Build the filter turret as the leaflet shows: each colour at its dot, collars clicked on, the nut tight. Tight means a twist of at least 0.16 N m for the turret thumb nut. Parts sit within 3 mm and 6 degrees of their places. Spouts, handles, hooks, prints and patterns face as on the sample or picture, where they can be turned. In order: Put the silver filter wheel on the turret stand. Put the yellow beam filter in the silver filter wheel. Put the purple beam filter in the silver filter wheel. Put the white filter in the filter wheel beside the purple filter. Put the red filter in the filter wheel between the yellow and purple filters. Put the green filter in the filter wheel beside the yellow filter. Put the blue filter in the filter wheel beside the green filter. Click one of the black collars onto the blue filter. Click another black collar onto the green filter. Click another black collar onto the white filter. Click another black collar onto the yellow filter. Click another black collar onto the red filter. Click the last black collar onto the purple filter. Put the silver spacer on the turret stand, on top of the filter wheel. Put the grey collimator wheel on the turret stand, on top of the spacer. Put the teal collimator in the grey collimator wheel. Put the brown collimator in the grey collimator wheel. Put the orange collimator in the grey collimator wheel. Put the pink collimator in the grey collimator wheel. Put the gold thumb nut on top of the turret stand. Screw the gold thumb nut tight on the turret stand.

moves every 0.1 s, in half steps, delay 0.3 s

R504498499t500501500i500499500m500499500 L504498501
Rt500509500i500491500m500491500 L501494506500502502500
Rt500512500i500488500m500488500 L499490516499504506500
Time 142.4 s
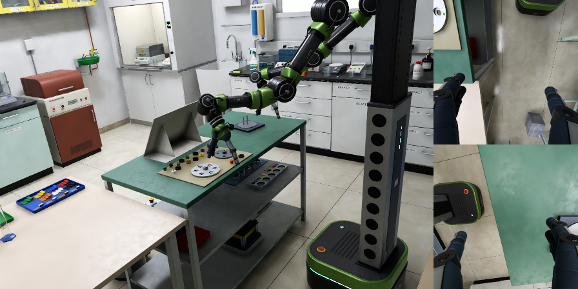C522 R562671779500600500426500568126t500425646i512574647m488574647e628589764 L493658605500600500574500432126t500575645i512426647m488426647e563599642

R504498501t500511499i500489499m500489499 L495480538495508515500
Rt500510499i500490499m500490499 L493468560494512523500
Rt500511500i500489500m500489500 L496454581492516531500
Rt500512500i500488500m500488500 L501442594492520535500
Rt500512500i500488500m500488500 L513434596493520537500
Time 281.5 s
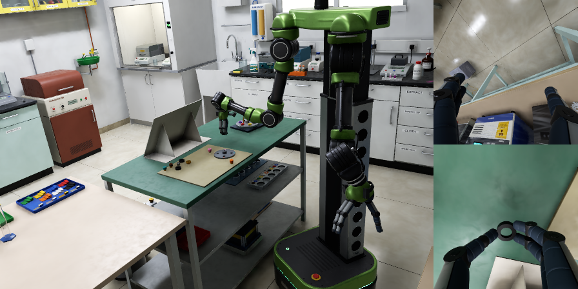C522 R498696794500600499471499404023t500479645i512520646m488519646e563660733 L597681497487593465597519516126t500575645i512426647m488426647e613656590

R598488601
R598488601500502498500
R596488599
R594494598
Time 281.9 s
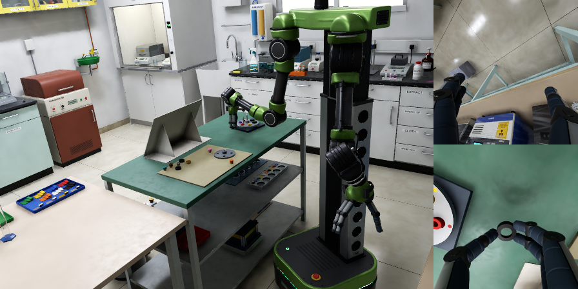C522 R513694811499600499469499405023t500479645i512520646m488519646e567660735 L597681497487593465597519516126t500575645i512426647m488426647e613656590

R594502596
R579514579
R555524555502498500500
R531528530
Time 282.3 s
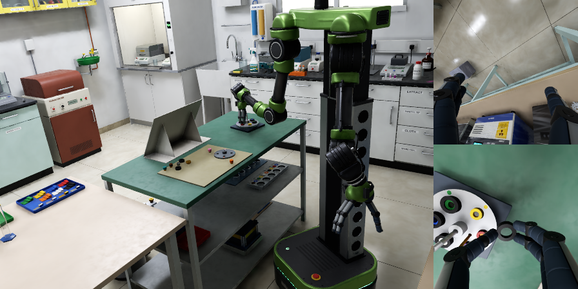C522 R529693827500600499469499405023t500479645i512520646m488519646e568659741 L597681497488593465597519516126t500575645i512426647m488426647e613656590

hold
hold
hold
hold
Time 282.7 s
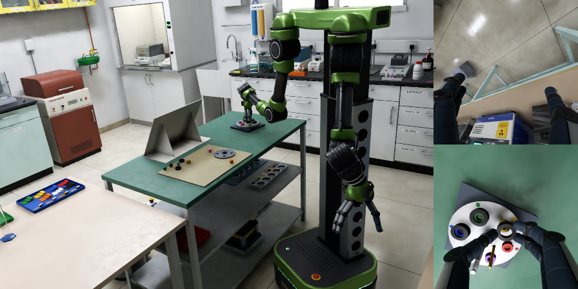C522 R538697836500600499469499405023t500479645i512520646m488519646e570659745 L597681497488593465597519516126t500575645i512426647m488426647e613656590

R502502500
R500506500
R500514500
R500520500t500507498i500494498m500494498
Rt500502499i500498499m500498499
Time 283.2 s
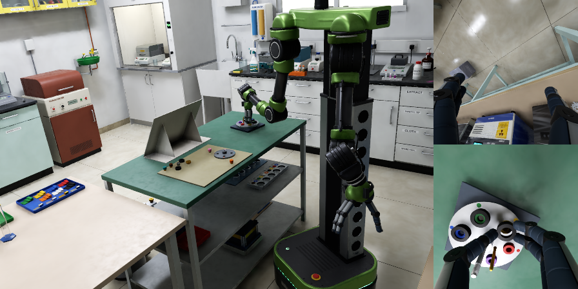C522 R538697837500600500470500405023t500479645i512520646m488519646e570659745 L597681497488593465597519516126t500575645i512426647m488426647e613656590

Rt500499500i500501500m500501500
Rt500498500i500502500m500502500
Rt500497500i500503500m500503500
hold
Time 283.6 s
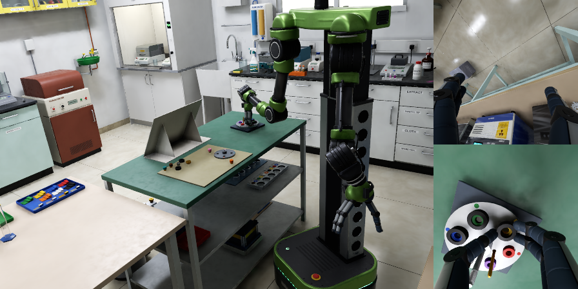C522 R538700837500600499470499405024t500478645i512521646m488519646e570659744 L597681497488593465597519516126t500575645i512426647m488426647e613656590

Ri500502500m500503500
Rm500503500
Ri500501500
R502490500t500499500
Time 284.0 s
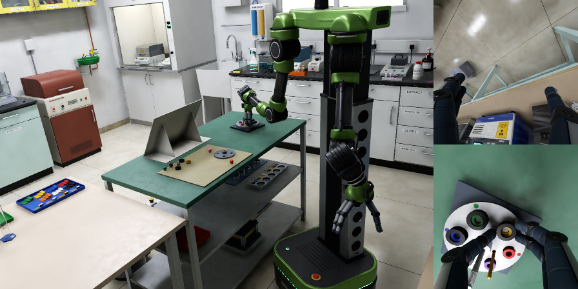C522 R538700837500600500470500405031t500475645i512524646m488522647e570659744 L597681497488593465597519516126t500575645i512426647m488426647e613656590

R502478500
R503470507502500498500t500499501
R507472516509500497500
R512482524511500496500
R513492531509500497500
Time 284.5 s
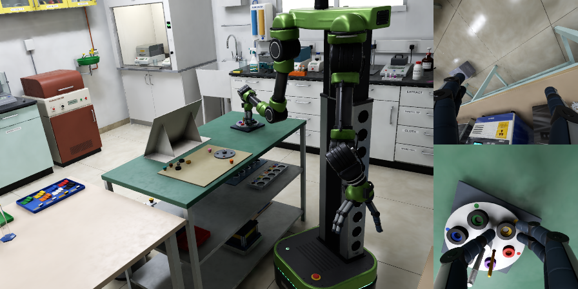C522 R538699837500600499470499405033t500474645i512525646m488525647e570659744 L597681497488593465597519516126t500575645i512426647m488426647e613656590

R511502526
R507512518
R505520507
R504526503
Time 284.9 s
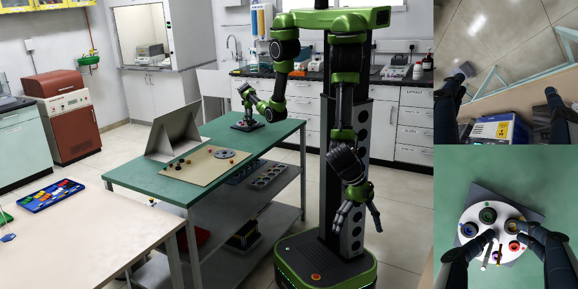C522 R539695840502600504470504405034t500474646i512525646m488525647e570659745 L597681497488593465597519516126t500575645i512426647m488426647e613656590

R502532498
R502540498
R502544500i500502501
R504542503i500503502m500503502
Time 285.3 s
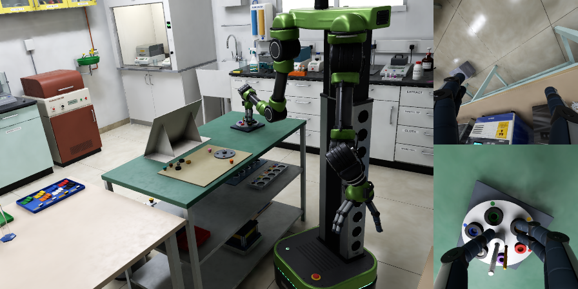C522 R539697842502600505470505405034t500474646i512525646m488525646e569658746 L597681497488593465597519516126t500575645i512426647m488426647e613656590

Ri500504503m500503503
Ri500504504m500504504
Ri500504505
Ri500505505m500504505
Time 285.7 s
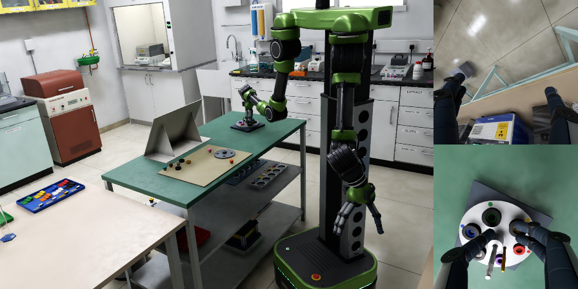C522 R539698841501600505470505405032t500474646i512523644m488523644e569658746 L597682496487593465597519516126t500575645i512426647m488426647e613656590

R502538500i500505505m500504505
R502526500
R500512498m500505504
R498506498i500506504
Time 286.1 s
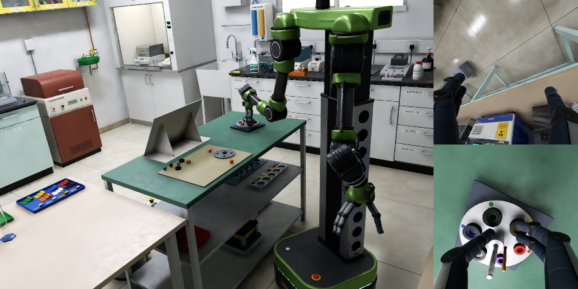C522 R539698842500600504470504405033t500474646i512524645m488524645e569658747 L597682496487593465597519516126t500575645i512426647m488426647e613656590

R496504497i500506503m500506503
R497496495i500506502
R497484495i500506502
R499454496i500505501m500504501
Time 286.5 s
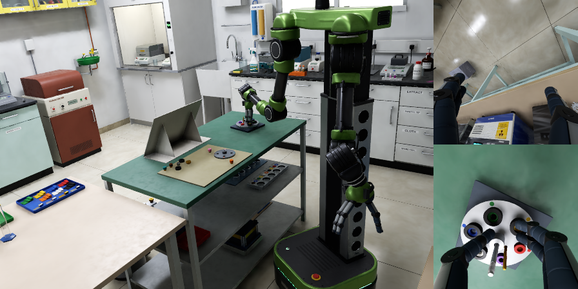C522 R539697842501600504470504405033t500474646i512524647m488524647e569658747 L597681497487593465597519516126t500575645i512426647m488426647e613657590

R499420496i500499499m500500499
R487394483500496500500i500496497m500497497
R472390466500490500500
R448414442498482500500m500498498
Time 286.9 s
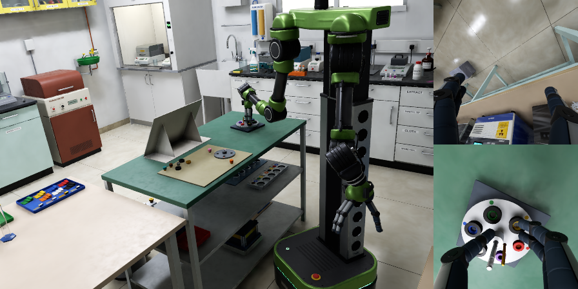C522 R539695841502600504470505405038t500474646i512529650m488529650e569658746 L597681497488593465597519516126t500575645i512426647m488426647e613656590

R427448420498476500500
R414482403496472499500
R409504396498468500500
R409516396498468500500
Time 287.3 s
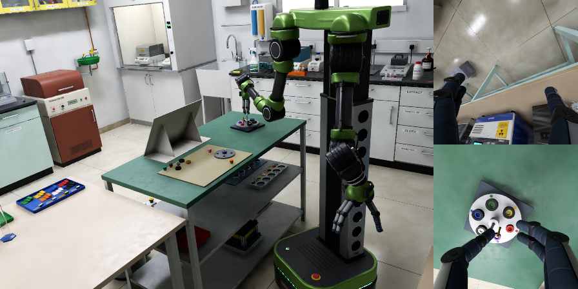C522 R534678837501600505474505404035t500474646i512525647m488526647e567657748 L597681497488593465597519516126t500575645i512426647m488426647e613656590

R409520396498466500500
R409522396496466499500
R407522396496464499500
R407522396496464501500
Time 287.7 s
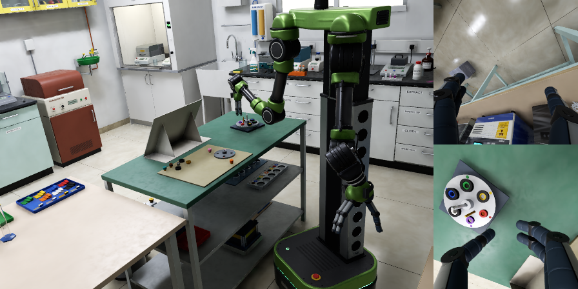C522 R519677820502600505491505401034t500474646i512525647m488525646e566659740 L597681497488593465597519516126t500575645i512426647m488426647e613656590

R407522398498464502500
R407522398498464502500
R407522396498464502500
R407522396498464502500
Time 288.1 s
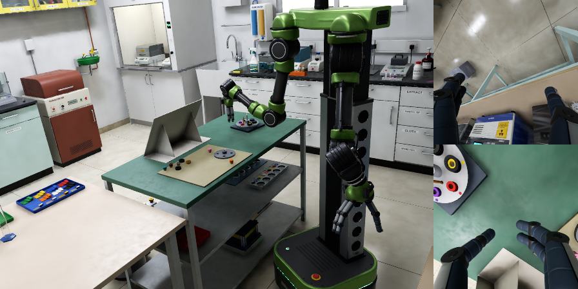C522 R504680803502600504511503401034t500474646i512525647m488525646e566660734 L597681497488593465597519516126t500575645i512426647m488426647e613656590

R407520396498466500500
R407520398498466500500
R407520398496466499500
R407520396496466501500
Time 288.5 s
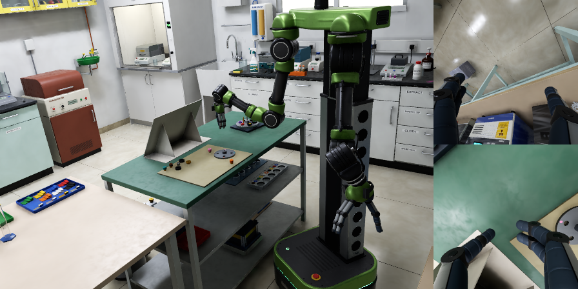C522 R488684785501600503531503405034t500474646i512525647m488525646e564660731 L597681497488593465597519516126t500575645i512426647m488426647e613656590

R407522396496468501500
R407520396498470502500
R407522398498470502500
R407520398498472502500
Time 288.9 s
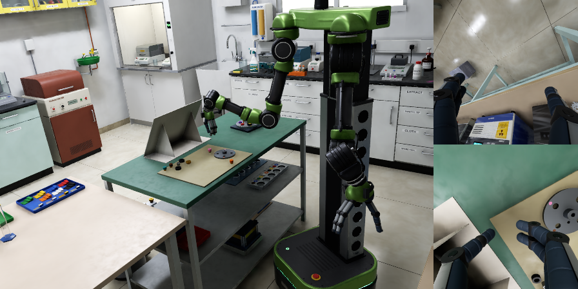C522 R474687770501600502547501412034t500474646i512525647m488525646e559659729 L597681497488593465597519516126t500575645i512426647m488426647e613656590

R407520396498472502500
R407520396498474502500
R409520396498474502500
R411524398498476502500
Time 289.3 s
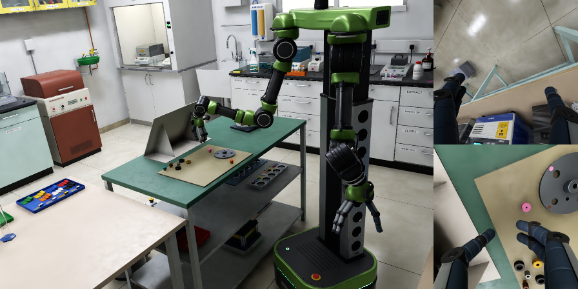C522 R456691751501600501564501423034t500474646i512525647m488525646e550657726 L597681497488593465597519516126t500575645i512426647m488426647e613656590

R415526405498478502500
R434528427498484502500
R456528451
R480520476
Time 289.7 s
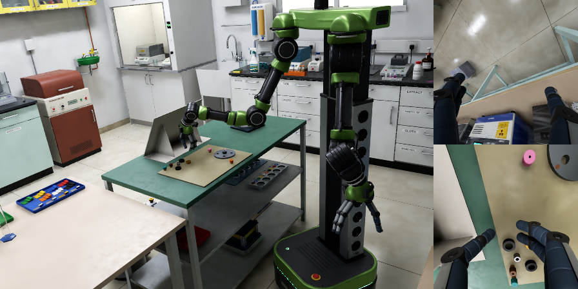C522 R442694735501600501573500432034t500474646i512525647m488525646e539652722 L597681497488593465597519516126t500575645i512426647m488426647e613656590

R494510491500498502500
hold
hold
hold
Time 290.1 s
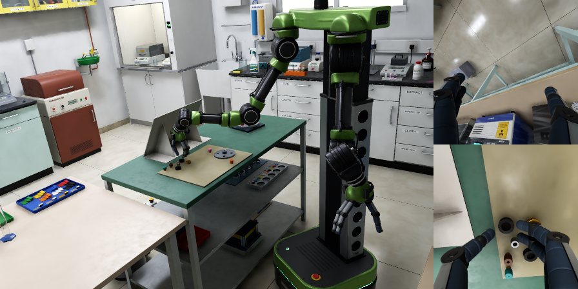C522 R431700723501600500579500439034t500474646i512525647m488525646e531648719 L597681497488593465597519516126t500575645i512426647m488426647e613656590

R502514502
R501528504
R501536504
R502534502t500505500i500496500m500496500
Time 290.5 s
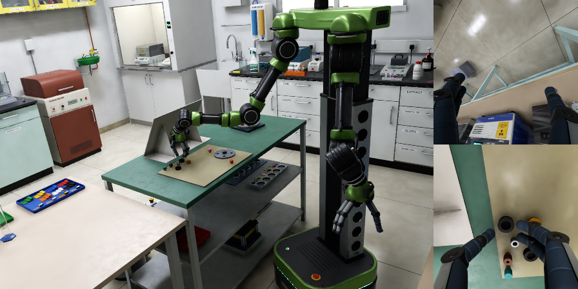C522 R431700723500600500579500439034t500474646i512525647m488525646e531648719 L597681497488593465597519516126t500575645i512426647m488426647e613656590

R502522502t500506500i500495500
Ri500495500m500496500
Rt500502499i500499500m500499500
Rt500505498i500496499m500497499
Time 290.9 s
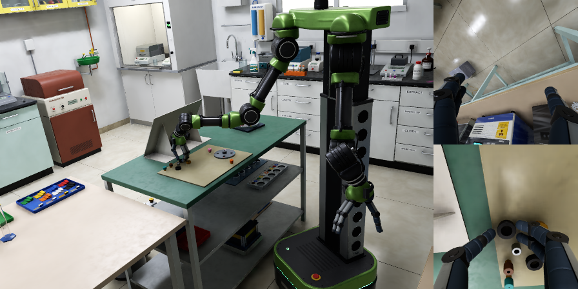C522 R431706723500600500579500439030t500476646i512524647m488523646e531648719 L597681497488593465597519516126t500575645i512426647m488426647e613656590

Rt500509497i500493498m500494499
Rt500511496i500492497m500493498
hold
Ri500491498m500493498
R503492505
R508480510i500491497
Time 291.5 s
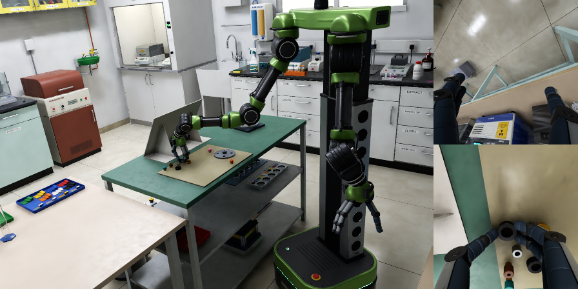C522 R431706723500600500579500439024t500480645i512521646m488521646e531648719 L597681497488593465597519516126t500575645i512426647m488426647e613656590

R525470531498504500500
R550470562498508500500
R573476588500512500500
R587482605500514500500
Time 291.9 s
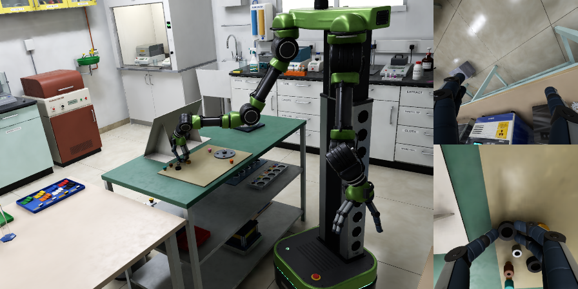C522 R431705723500600500579500439023t500480645i512522647m488521646e532648719 L597681497488593465597519516126t500575645i512426647m488426647e613656590

R592488612500516500500
R593490614500516500500
R593492614500518500500
R595492615500520498500
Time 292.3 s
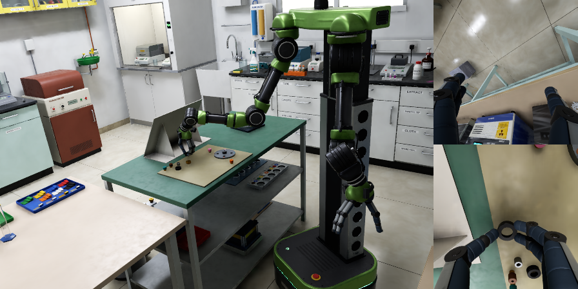C522 R441701736500600500576500435023t500480645i512521646m488521646e541653723 L597681497488593465597519516126t500575645i512426647m488426647e613656590

R595492615500520498500
R595492615500522498500
R595492615500522500500
R593492614500524500500
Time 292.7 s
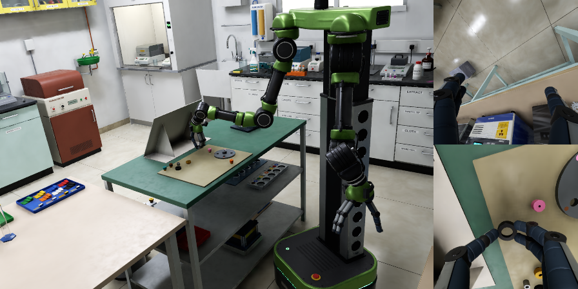C522 R454700752499600499570500428023t500480645i512521646m488521646e553658727 L597681497488593465597519516126t500575645i512426647m488426647e613656590

R593492614500524500500
R593492614502526498500
R593492614502526498500
R593492614502526498500
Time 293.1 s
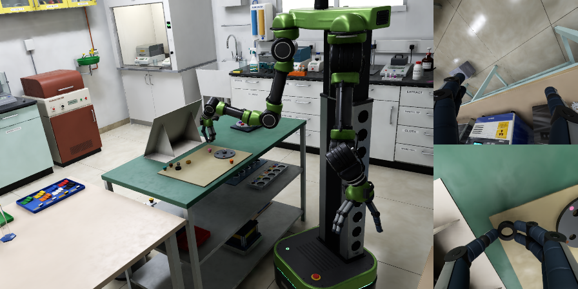C522 R470699771500600499560499420023t500480645i512521646m488521646e561660730 L597681497487593465597519516126t500575645i512426647m488426647e613656590

R595494615500526498500
R595492615500526500500
R593492614500526500500
R593492614502526500500
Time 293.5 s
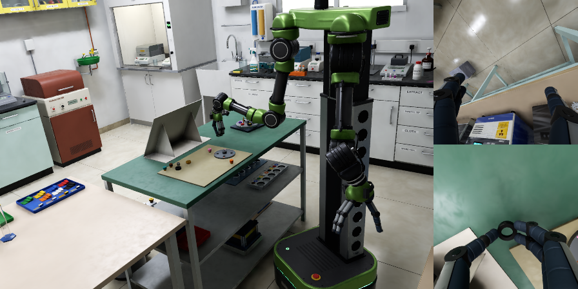C522 R487697793500600499546500411023t500480645i512521646m488521646e566660732 L597681497488593465597519516126t500575645i512426647m488426647e613656590

R593492614502526498500
R595492615500524498500
R593492612500524498500t500509498m500492498
R593496612500522498500
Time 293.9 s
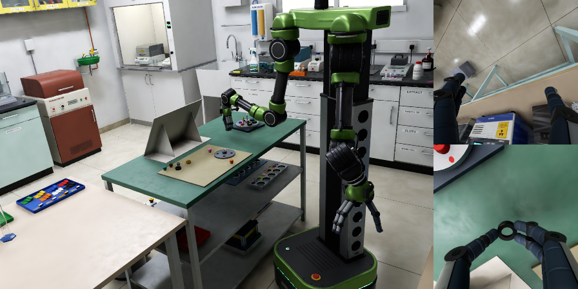C522 R500696809499600499534499406023t500480645i512521646m488521646e567660736 L597681497487593465597519516126t500575645i512426647m488426647e613656590

R580502596502518500500
R560512572502512500500
R539514544502508500500
R520510522
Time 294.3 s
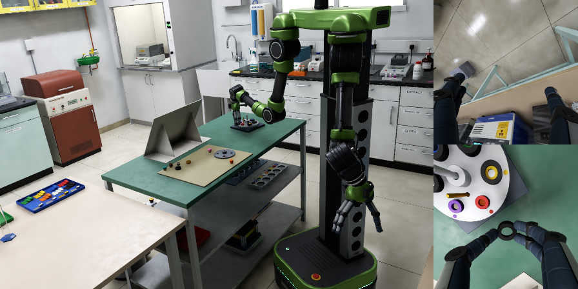C522 R517695831500600499519499402023t500480645i512521646m488520646e567658744 L597681497488593465597519516126t500575645i512426647m488426647e613656590

hold
hold
hold
hold
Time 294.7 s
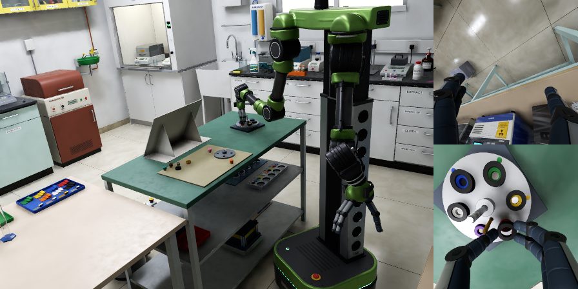C522 R525697840500600499513499401023t500480645i512521646m488520646e567657748 L597681497488593465597519516126t500575645i512426647m488426647e613656590

R502502500
R500510500
R500518500t500507498i500493498m500495498
R502516500t500502499i500498499m500498499
R502508500t500499500i500501500m500501500
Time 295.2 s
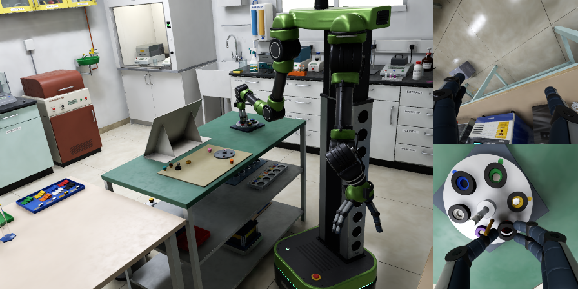C522 R525698841500600500513500401023t500480645i512521646m488520646e567657748 L597681497488593465597519516126t500575645i512426647m488426647e613656590

Rt500498500i500502500m500502500
Rt500497500i500503500m500503500
Rt500497500i500503500m500503500
Rt500497500i500502500
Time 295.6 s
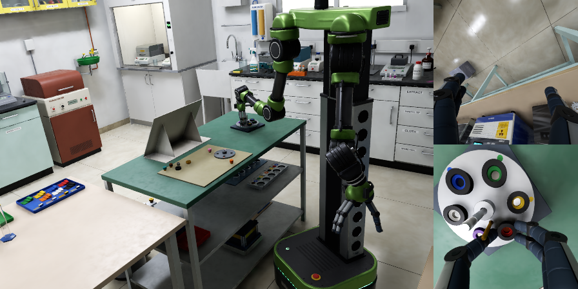C522 R525700840500600500513500401026t500478645i512522646m488521646e567657748 L597681497488593465597519516126t500575645i512426647m488426647e613656590

Ri500500501
hold
R502490500t500499500m500501500
R502478500
R501470506502500500500
R501472516508500499500i500500499
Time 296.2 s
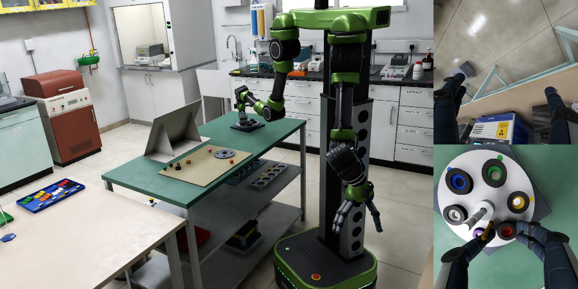C522 R525700840500600500513500401033t500474646i512525647m488524646e567657748 L597681497488593465597519516126t500575645i512426647m488426647e613656590

R499482526510500500500
R499492530i500501500
R499504526
R501512516
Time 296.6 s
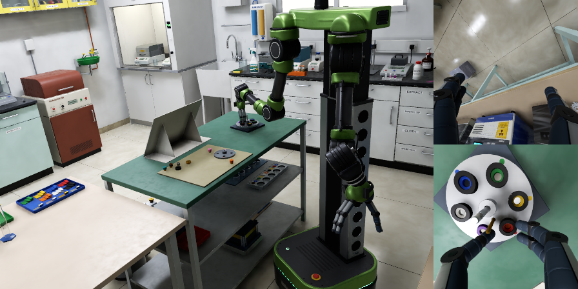C522 R525697841500600501513501401034t500474646i512525647m488525646e567657748 L597681497488593465597519516126t500575645i512426647m488426647e613656590

R503520507
R502528502
R502532498
R502540498
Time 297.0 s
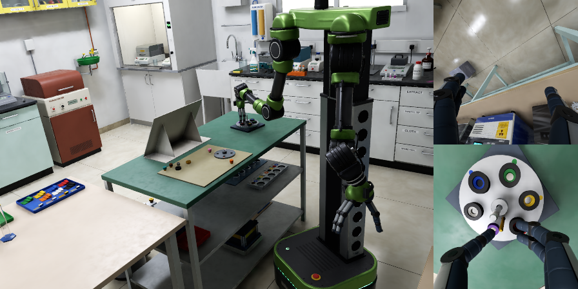C522 R525696846500600504513504401034t500474646i512525647m488525646e566657750 L597681497488593465597519516126t500575645i512426647m488426647e613656590

R502544500m500501501
Rm500501502
Rm500502503
Ri500502503
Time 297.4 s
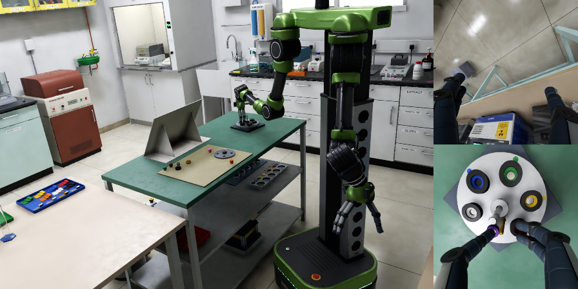C522 R525698845500600505513505401033t500474646i512524645m488524645e566656751 L597682496487593465597519516126t500575645i512426647m488426647e613656590

Rm500503504
Ri500502504
R502538502i500502504m500503504
R502524500i500502504m500503504
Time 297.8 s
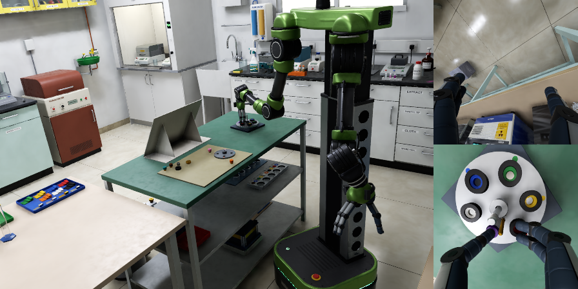C522 R525698845500600504513504401033t500474646i512524644m488524644e566656751 L597682496487593465597519516126t500575645i512426647m488426647e613656590

R502512498m500503504
R500506500
R500502500i500503503m500504503
R500496500
